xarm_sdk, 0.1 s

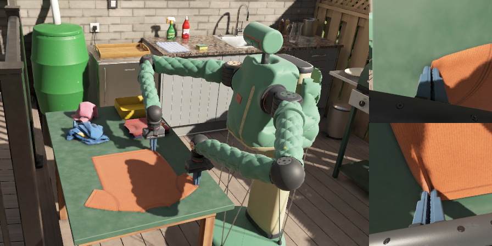R 580 -169 814, 0 0 -100, 100 0 0, 4. L 495 196 815, 0 0 -100, 100 0 0, 3. Base. Camera 1232 1521 1856, -40 -81 -44, -91 41 7
right.set_servo_cartesian([580.0, -169.1, 814.3, 179.9, -0.1, 89.9])
right.set_gripper_position(28)
left.set_servo_cartesian([495.2, 196.3, 814.5, -179.8, 0.0, 89.9])
left.set_gripper_position(23)
base.move(0.0, 0.0, 0.0)

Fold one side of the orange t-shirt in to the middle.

right.set_servo_cartesian([581.3, -169.6, 812.1, 179.9, -0.1, 89.8])
right.set_gripper_position(7)
left.set_servo_cartesian([495.9, 196.2, 812.4, -179.9, 0.0, 89.9])
left.set_gripper_position(3)
base.move(0.1, 0.0, 0.0)
